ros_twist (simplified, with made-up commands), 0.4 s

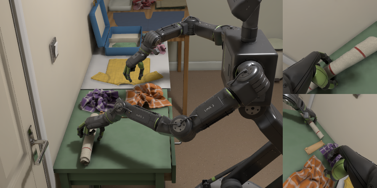R 517 -225 934, 1 0 -100, 94 34 1, 35, tips 15 22 124, 24 71 125, 6 72 125, -10 40 66, -21 39 60. L 708 100 809, 30 1 -95, -95 -1 -30, 64, tips 15 -7 124, 24 -86 125, 6 -87 125, -10 -40 66, -22 -39 60. Base. Camera 398 1498 1828, 4 -87 -50, -100 -3 -3

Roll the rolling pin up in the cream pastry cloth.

right_twist: {linear: {x: 0.000, y: 0.000, z: 0.000}, angular: {x: 0.00, y: 0.00, z: 0.00}}
right_gripper: {position: 0.034}
right_thumb: {thumb_x: 0.000, thumb_y: 0.000, thumb_z: 0.000}
right_index: {index_x: 0.000, index_y: 0.000, index_z: 0.000}
right_middle: {middle_x: 0.000, middle_y: 0.000, middle_z: 0.000}
right_ring: {ring_x: 0.000, ring_y: 0.000, ring_z: 0.000}
right_little: {little_x: 0.000, little_y: 0.000, little_z: 0.000}
left_twist: {linear: {x: 0.002, y: 0.000, z: -0.011}, angular: {x: 0.00, y: 0.00, z: 0.00}}
left_gripper: {position: 0.061}
left_thumb: {thumb_x: 0.001, thumb_y: -0.007, thumb_z: 0.000}
left_index: {index_x: 0.000, index_y: 0.004, index_z: 0.000}
left_middle: {middle_x: 0.000, middle_y: 0.006, middle_z: 0.000}
left_ring: {ring_x: 0.000, ring_y: 0.000, ring_z: 0.000}
left_little: {little_x: 0.000, little_y: 0.000, little_z: 0.000}
cmd_vel: {linear: {x: 0.000, y: 0.000}, angular: {z: 0.000}}
